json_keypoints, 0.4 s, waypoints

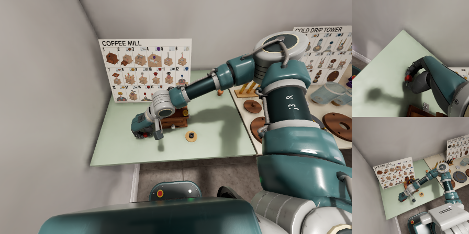R 359 122 16, -1 -1 -100, 0 100 -1, 14, tips 15 31 124, 24 59 125, 6 60 125, -10 40 60, -21 39 54. Base. Camera 123 -7 517, 54 -4 -84, -7 -100 0
{"arm": {"points": [359.6, 122.3, 136.2, 358.5, 104.7, 16.3, 358.7, 138.6, 16.2], "thumb": [15.1, 30.8, 123.9], "index": [23.9, 59.1, 124.9], "middle": [6.0, 60.4, 124.9], "ring": [-9.7, 39.9, 60.2], "little": [-20.9, 39.5, 54.5]}, "base": [0.0, 0.0, 0.000]}

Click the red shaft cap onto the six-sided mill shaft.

{"arm": {"points": [367.8, 111.8, 198.8, 367.0, 102.1, 78.8, 367.1, 122.1, 78.8], "thumb": [16.1, 43.4, 120.1], "index": [22.6, 52.7, 122.9], "middle": [5.8, 53.7, 122.0], "ring": [-9.7, 40.9, 57.3], "little": [-20.7, 39.8, 53.1]}, "base": [-0.7, 0.5, -0.001]}
